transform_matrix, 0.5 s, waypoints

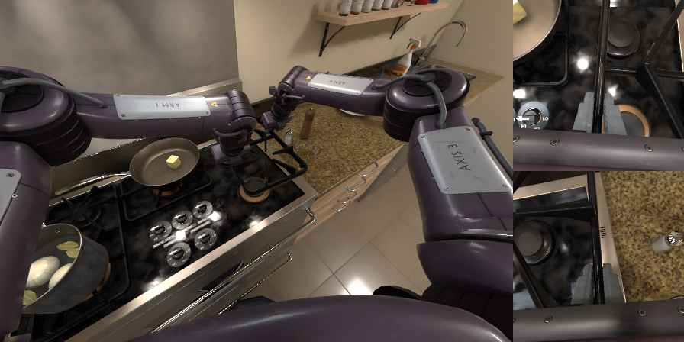R 748 -180 1085, 45 13 -88, 29 -96 0, 12. L 599 5 1088, 47 14 -87, 29 -96 0, 12. Base. Head -10 49. Camera 142 -16 1543, 64 -11 -76, -17 -98 0
right matrix: 0.845 0.292 0.448 0.748 0.259 -0.956 0.134 -0.180 0.468 0.002 -0.884 1.085; gripper: 0.012
left matrix: 0.835 0.292 0.466 0.599 0.257 -0.956 0.138 0.005 0.486 0.005 -0.874 1.088; gripper: 0.012
base: 0.000 0.000 0.000
head: -0.175 0.851

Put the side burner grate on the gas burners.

right matrix: 0.805 0.383 0.454 0.756 0.334 -0.924 0.187 -0.121 0.491 0.002 -0.871 0.993; gripper: 0.000
left matrix: 0.800 0.383 0.462 0.587 0.336 -0.924 0.184 0.048 0.498 0.008 -0.867 0.994; gripper: 0.000
head: -0.178 0.850
